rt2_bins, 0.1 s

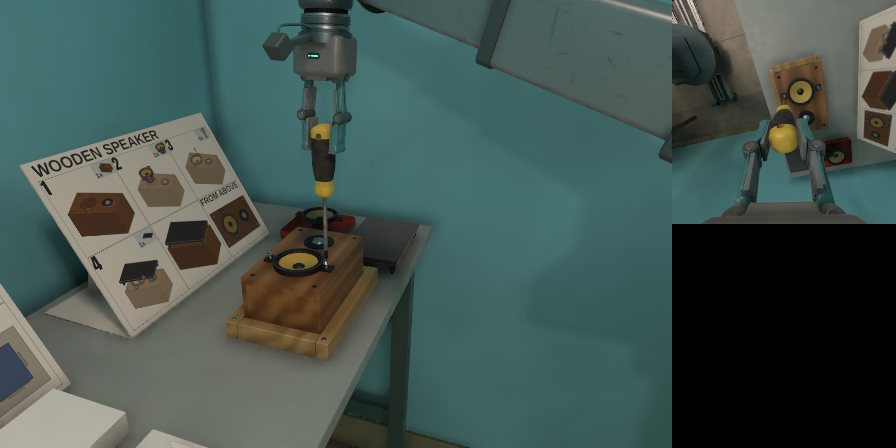R 703 -330 301, 1 8 -100, 98 -20 0, 32. Base. Camera 438 286 466, 34 -85 -40, -93 -37 -1

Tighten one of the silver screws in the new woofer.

0 128 128 125 127 127 121 252 128 128 128
